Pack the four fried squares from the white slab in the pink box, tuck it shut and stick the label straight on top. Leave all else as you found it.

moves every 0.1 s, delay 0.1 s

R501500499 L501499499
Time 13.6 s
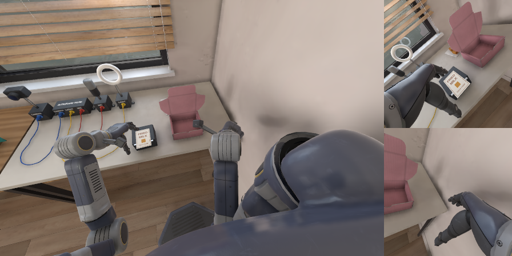C553 R529617327496597523559484579096t515488623i521606624m504606625r487607622l472604602e517622235 L429626329513599511492512401096t515512623i521394624m504394625r487393622l472396602e434629243

Lm500502500
Li498500500m500519499r500511501l500502501
Li496500500m500544485r500542494l502524507
Li495500500m502556462r502564467l506554496
L500500499m502543456r503553448l507562468
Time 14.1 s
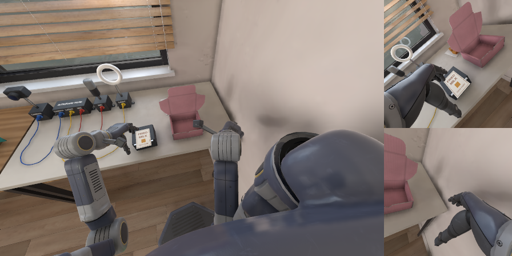C553 R529617327496597523559484579096t515488623i521606624m504606625r487607622l472604602e517622235 L429626329513599510492512401087t515512623i518395624m504426618r487420621l473409608e434629243

Li498500500m502519467r502525453l504539454
Ll501513464
Lm500501493r500500492l501500485
Lm500500496r500500497l501500497
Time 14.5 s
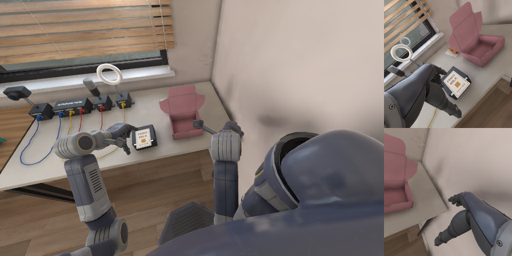C553 R529617327496597523559484579096t515488623i521606624m504606625r487607622l472604602e517622235 L429626329513599510492512401072t515512623i516395624m506456578r490460569l478461564e434629243

Rm500498500 Ll501500498
Ri498500500m500481499r500489501l500498501
Ri496500500m500456485r500458494l502476507 Ll500500498
Ri495500500m502444462r502436467l506446496 Ll500500498
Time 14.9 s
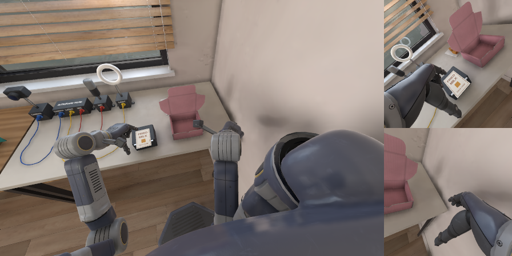C553 R529617327496597523559484579096t515488623i520606624m504595625r487600622l472603603e517622235 L429626329513599510492512401072t515512623i516395624m506456575r490460566l479461562e434629243

Rm502457456r503447447l507438468
Ri498500500m502481467r502475452l504461454
Rl501487464
Rm500499493l501500485
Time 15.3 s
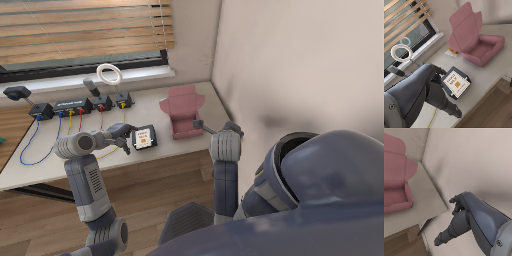C553 R529617327496597523559484579072t515488623i516604624m506544580r490540570l478538570e517622235 L429626329513599510492512401072t515512623i516395624m506456575r490460566l478461560e434629243

Rm500500496l501500497
Rr500500499l501500498 L501498500
L500496500501501501500
Rl500500498 L499492502503502501500
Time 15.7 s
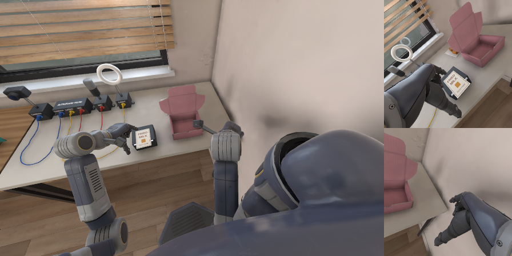C553 R529617327496597523559484579072t515488623i516605624m506544575r490540567l479539562e517622235 L429626329513599511492512401072t515512623i516395624m506456575r490460566l478461560e434629243

Rl500500498 L497486503506504502500e491498503
L495481504507505503500e486497504
L495477505508506504500e484495505
L494473505510508505500e481494505
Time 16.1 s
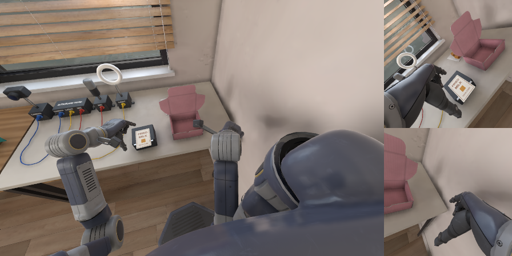C553 R529617327496597523559484579072t515488623i516605624m506544575r490540566l478539560e517622235 L427619331510598518485520403072t515512623i516395624m506456575r490460566l478461560e430628244

L492471503511509506500e477493503
L491470500511510507500e473492501
L491470498511511509500e471490499
L490472495510511510500e468488495
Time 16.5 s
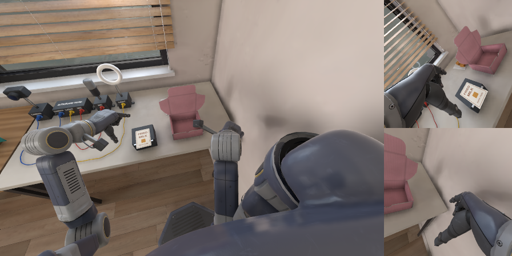C553 R529617327496597523559484579072t515488623i516605624m506544575r490540566l478539560e517622235 L423606333504594533469532411072t515512623i516395624m506456575r490460566l478461560e421625245

L490475491509511511500e466486490
L490480487507512512500e465485485
L491485484505512513500e465484481
L491491481504512512500e467483476
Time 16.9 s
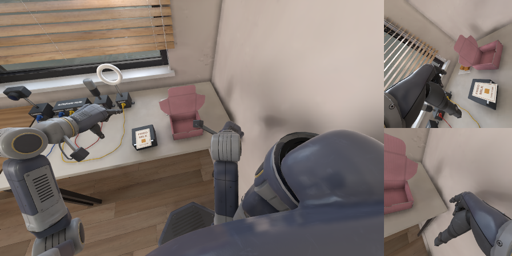C553 R529617327496597523559484579072t515488623i516605624m506544575r490540566l478539560e517622235 L418597329494590544448535422072t515512623i516395624m506456575r490460566l478461560e406620241

L492497478501512511500e469482471
L492502476499511510500e472481468
L492506474498510508500e476481465
L493510472496509506500e480481463
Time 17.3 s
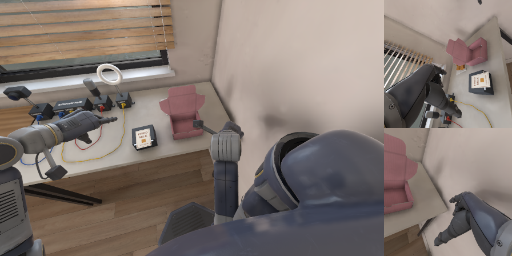C553 R529617327496597523559484579072t515488623i516605624m506544575r490540566l478539560e517622235 L414596320488587547431526433072t515512623i516395624m506456575r490460566l478461560e393612229

L494512471495508505500e485481463
L495513472495506503500e489482464
L497513473494505501500e492483467
L498512475494504500500e495484470
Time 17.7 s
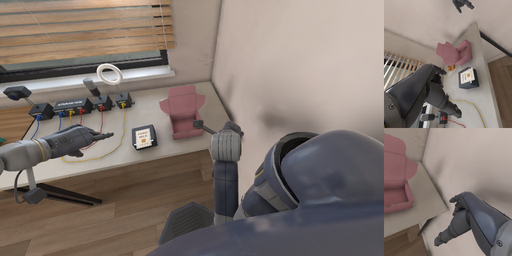C553 R529617327496597523559484579072t515488623i516605624m506544575r490540566l478539560e517622235 L411602308487590542422517439072t515512623i516395624m506456575r490460566l478461560e386604213

L498510478495503500500e497485474
L499509481496503500500e499488478
L500507485497502499500e500491483
L501504489498501499500e501494489
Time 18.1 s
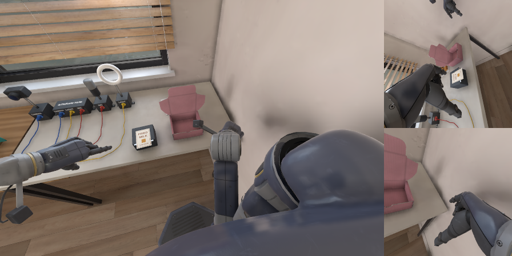C553 R529617327496597523559484579072t515488623i516605624m506544575r490540566l478539560e517622235 L410607298489592537419513442072t515512623i516395624m506456575r490460566l478461560e385598201

L501502494e500496495
L502500498499500500500
hold
hold
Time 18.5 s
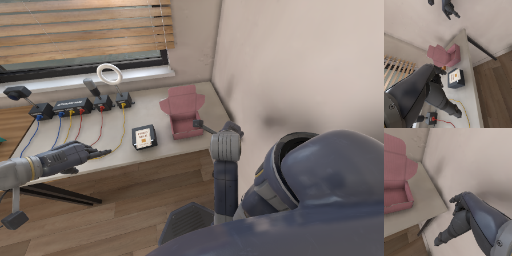C553 R529617327496597523559484579072t515488623i516605624m506544575r490540566l478539560e517622235 L410607296490593535419513442072t515512623i516395624m506456575r490460566l478461560e385596198

hold
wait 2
L502499498
hold
L502499499
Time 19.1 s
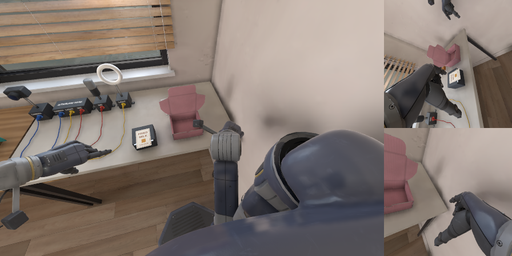C553 R529617327496597523559484579072t515488623i516605624m506544575r490540566l478539560e517622235 L410607296490593535419513442072t515512623i516395624m506456575r490460566l478461560e385596198

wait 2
R501500499
R501505499e500505499 L502505499e500506500
R501513499e500513500 L502513499e500514500
R502521499e501518497 L502520499e501521500
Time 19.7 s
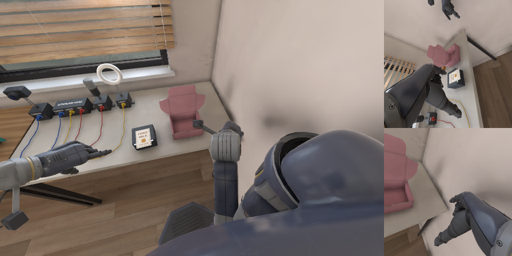C553 R529617327496597523559484579072t515488623i516605624m506544575r490540566l478539560e517622235 L410608296490593535419513442072t515512623i516395624m506456575r490460566l478461560e385596198

R502526499e502518493 L501524500e503524499
R501525500e502519494 L501524500e502523499
R501521500e501520498 L502521499e501521499
R502518499e499520501 L502518499e499519500
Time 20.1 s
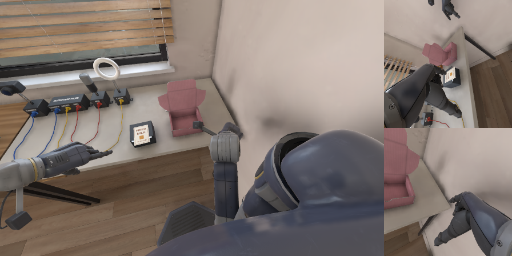C553 R529618327496597523559484579072t515488623i516605624m506544575r490540566l478539560e518621233 L410609296490593535419513442072t515512623i516395624m506456575r490460566l478461560e386597197

R502515499e498522506 L501514499e497517501
R501508499e498518509 L501507499e496510502
hold
hold
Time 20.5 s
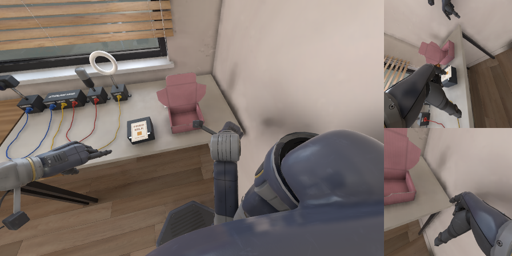C553 R529617327496597523559484579072t515488623i516605624m506544575r490540566l478539560e517622235 L410607296490593535419513442072t515512623i516395624m506456575r490460566l478461560e385596198

hold
hold
hold
B502502496
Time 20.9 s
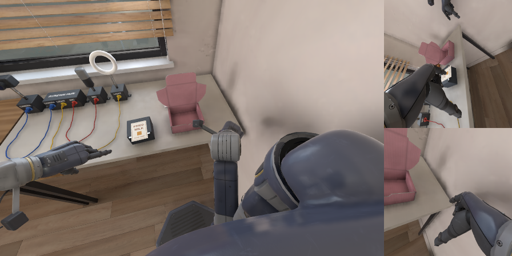C553 R529617327496597523559484579072t515488623i516605624m506544575r490540566l478539560e517622235 L410607296490593535419513442072t515512623i516395624m506456575r490460566l478461560e385596198

B505507486
R501500500 B509514475
B514520464
B518525454
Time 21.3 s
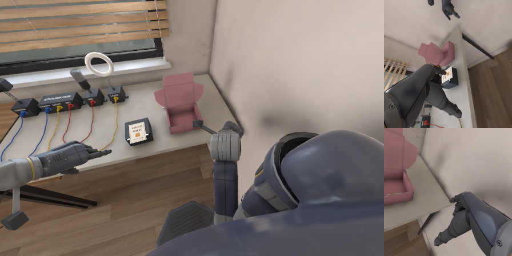C553 R529617327496597523559484579072t515488623i516605624m506544575r490540566l478539560e516622235 L410607296490593535419513442072t515512623i516395624m506456575r490460566l478461560e384596198

B522529445
L500500501 B525532437
B527535431
B529538426
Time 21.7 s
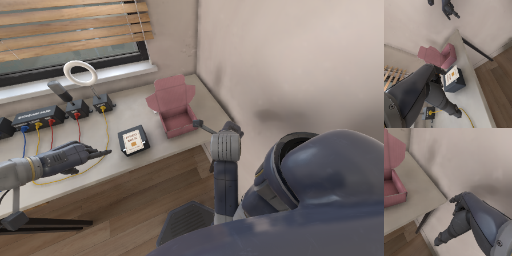C553 R529617327496597523559484579072t515488623i516605624m506544575r490540566l478539560e517622236 L410607296490593535419513442072t515512623i516395624m506456575r490460566l478461560e385596198

B531540423
B531540422
B531539423
B530538425
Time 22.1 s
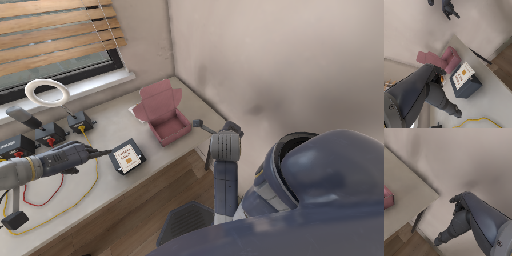C553 R529617327496597523559484579072t515488623i516605624m506544575r490540566l478539560e517622236 L410607296490593535419513442072t515512623i516395624m506456575r490460566l478461560e385596198

B528537429
B526534434
B523530441
B520526449
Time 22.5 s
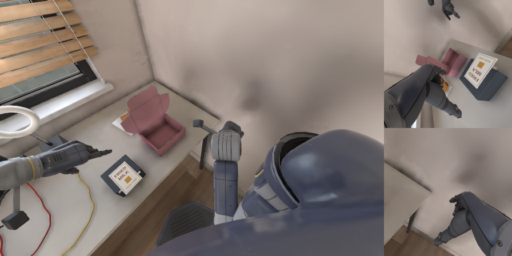C553 R530617327496597523559484579072t515488623i516605624m506544575r490540566l478539560e518622235 L411607296490593535419513442072t515512623i516395624m506456575r490460566l478461560e385596198

B515522459
B511516470
B507510481
B503505491
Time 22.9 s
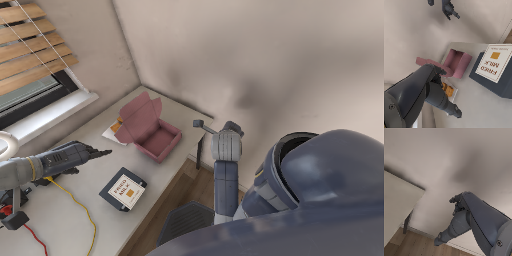C553 R530617327496597523559484579072t515488623i516605624m506544575r490540566l478539560e518622235 L411608296490593535419513442072t515512623i516395624m506456575r490460566l478461560e386596197

hold
hold
hold
hold
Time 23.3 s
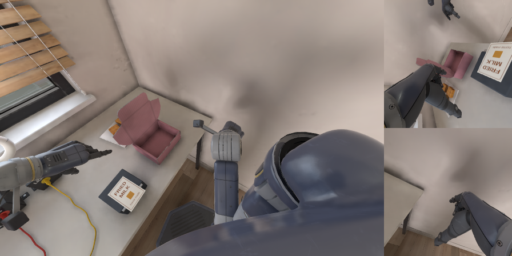C553 R530617327496597523559484579072t515488623i516605624m506544575r490540566l478539560e517622235 L411607296490593535419513442072t515512623i516395624m506456575r490460566l478461560e385596198

hold
hold
hold
hold
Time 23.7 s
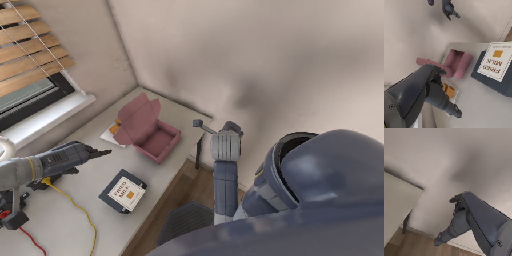C553 R529617327496597523559484579072t515488623i516605624m506544575r490540566l478539560e517622235 L410607296490593535419513442072t515512623i516395624m506456575r490460566l478461560e385596198

L487502512t500493501i499507501
L473505527t500488501i499511501
L471507535t500488501i500512501
L477507538t500495501i500505501m500500499e487492530
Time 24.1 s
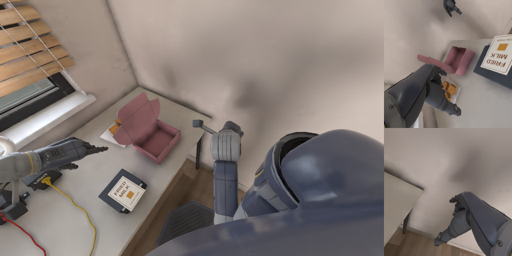C553 R529617327496597523559484579072t515488623i516605624m506544575r490540566l478539560e517622235 L404608302490593535419513442062t515506624i515401625m506456575r490460566l478461560e383596203

L485507540t500483501i501518501m500500497r500499498l501500498e488491533
L492507542t500496500i500503500m500501500r500500499l500500499e490493536
L497508544t501484500i501515500m500500499r500500498l500500498e493494538
L499509544501499501500t500504499i500495499m500500501r500500501l500500501e496494537
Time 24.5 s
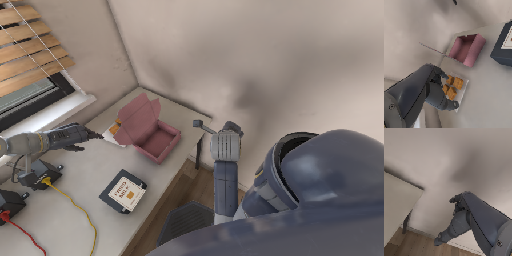C553 R529617327496597523559484579072t515488623i516605624m506544575r490540566l478539560e517622235 L397612319490593535419513442040t515492625i516417626m506456573r490460565l479461559e378592217

L499509544t500503499
L500508540i499493499
L501504525
L501501509
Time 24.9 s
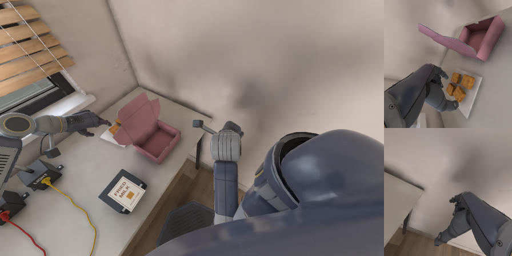C553 R529617327496597523559484579072t515488623i516605624m506544575r490540566l478539560e517622235 L396616338490593535420513442045t515494624i515412625m506456574r490460566l478461560e377590234

hold
L501499498
hold
hold
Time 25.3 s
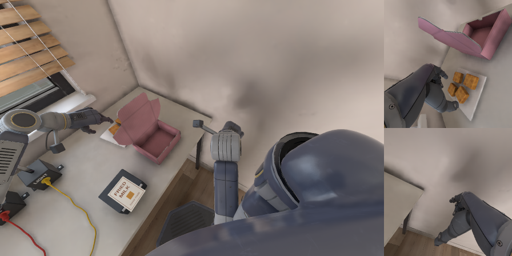C553 R529617327496597523559484579072t515488623i516605624m506544575r490540566l478539560e517622235 L395617341489593535420513442046t515495624i515412625m506456574r490460566l478461560e377590236

hold
Le493486497
Le488473495
Le488470495
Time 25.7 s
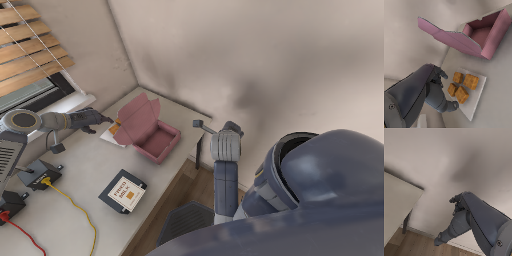C553 R529617327496597523559484579072t515488623i516605624m506544575r490540566l478539560e517622235 L395617341489593535420513442046t515495624i515412625m506456574r490460566l478461560e376587235

Le489468497
Le491469499
Le494472501
hold
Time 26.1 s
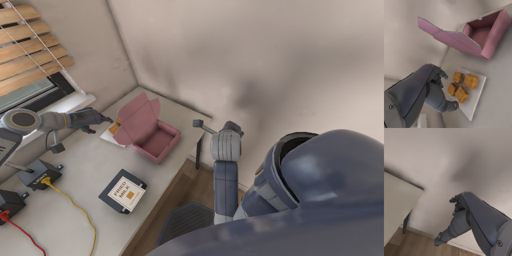C553 R529616327496597523559484579072t515488623i516605624m506544575r490540566l478539560e517622235 L395617341489593535420513442046t515495624i515412625m506456574r490460566l478461560e371573234

Le499493500
hold
hold
L501501500501499501500
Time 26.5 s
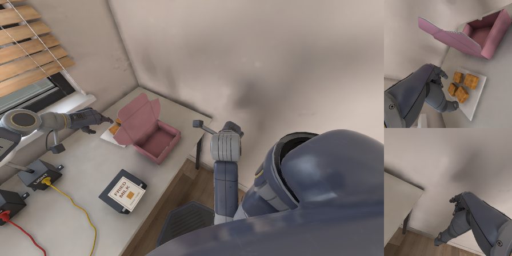C553 R529617327496597523559484579072t515488623i516605624m506544575r490540566l478539560e517622235 L395617341489593535420513442046t515495624i515412625m506456574r490460566l478461560e370569233

L501508506504496504500
L502516512508493508500
L502520516511492510500
L501520516512492510500e501500507
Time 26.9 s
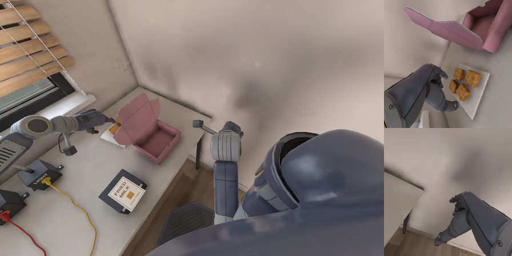C553 R529617327496597523559484579072t515488623i516605624m506544575r490540566l478539560e517622235 L395622345479589541423512437046t515495624i515412625m506456574r490460566l478461560e371570233

L501519514510493509500
L502518512509494508500
L501520512508495506500
L499525510505497504500
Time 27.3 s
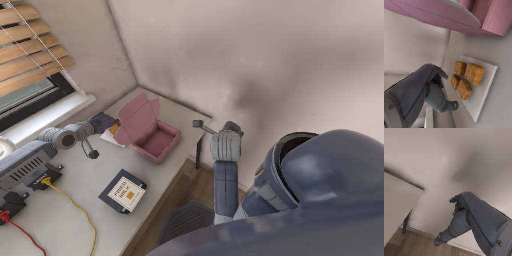C553 R529617327496597523559484579072t515488623i516605624m506544575r490540566l478539560e517622235 L394630351464578551428512431046t515495624i515412625m506456574r490460566l478461560e371569237

L496529509502498502500t499498500i500502500
L495528507
L497522505t500498500
L498510502
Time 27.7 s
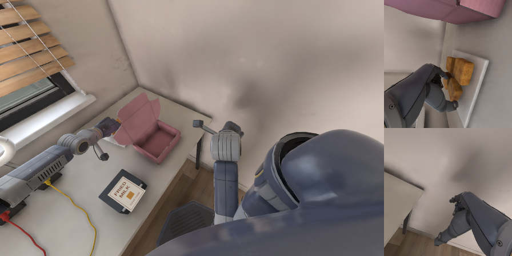C553 R529617327496597523559484579072t515488623i516605624m506544575r490540566l478539560e517622235 L392642355461576552430512430043t515493624i515413625m506456574r490460566l478461560e374578241

hold
hold
L501499499t500495500i500506500
hold
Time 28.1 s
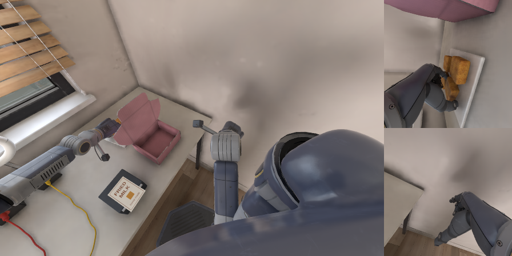C553 R529617327496597523559484579072t515488623i516605624m506544575r490540566l478539560e517622235 L392644356461576552430512430043t515493624i515414625m506456574r490460566l478461560e374579242

Lt500495500i500506500
Lt500496500i500505500
Lt500496500i500505500
Li500505500
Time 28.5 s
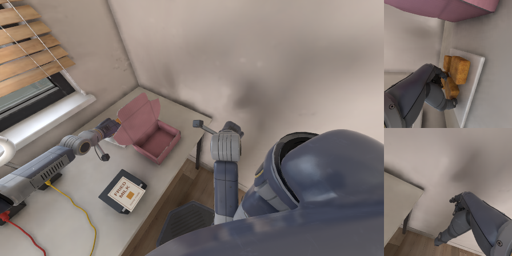C553 R529617327496597523559484579072t515488623i516605624m506544575r490540566l478539560e517622235 L392644356461576552430512430033t515487624i515421625m506456574r490460566l478461560e374579242

Lt500499500i500502500
Lt501495500i501505500m500500498r500500498l501500498
Lm500500497r500500497l501500497
Lt501493500i501506500
Li500506499m500500497r500500497l500500497
Lt500494499m500500497r500500497
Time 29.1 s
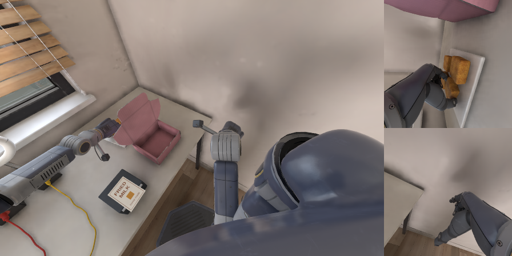C553 R529617327496597523559484579072t515488623i516605624m506544575r490540566l478539560e517622235 L392644356461576552430512430031t515486624i515423626m506456571r490460563l479461557e374579242

Lm500500497l500500498
L502496499m500500497r500499498l500499498
L502484499
L501473495
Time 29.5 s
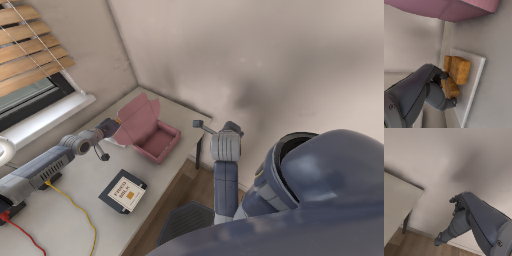C553 R529617327496597523559484579072t515488623i516605624m506544575r490540566l478539560e517622235 L392643356461576552430512430031t515486624i515423625m506456567r490460560l478460555e374579242

L501468485
L501470473500499500500t500494500r500499499
L502475462
L505481454500499500500
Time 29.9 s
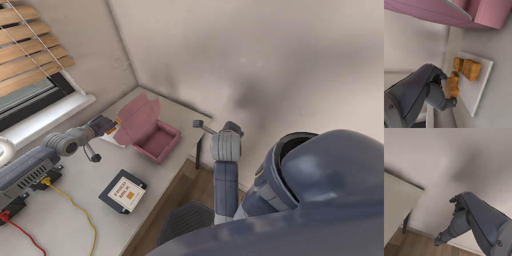C553 R529617327496597523559484579072t515488623i516605624m506544575r490540566l478539560e517622234 L392630347461576552430512429031t515486624i515423625m506456567r490459560l478460554e372575233

L508485451500498500500
L512487451500498500500
L515487452
L518488453499499500500
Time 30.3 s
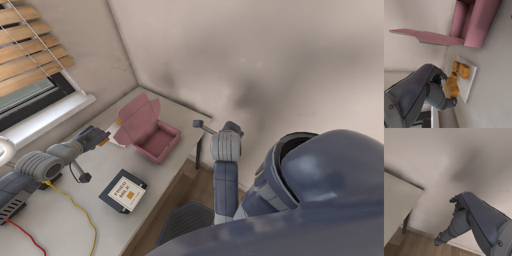C553 R529617327496597523559484579072t515488623i516605624m506544575r490540566l478539560e517622235 L395624327459575551432513428031t515486624i515423625m506456567r490458559l478460554e372577212

L523489456499498500500
L530490460500498500500
L538490467500498500500
L545491477
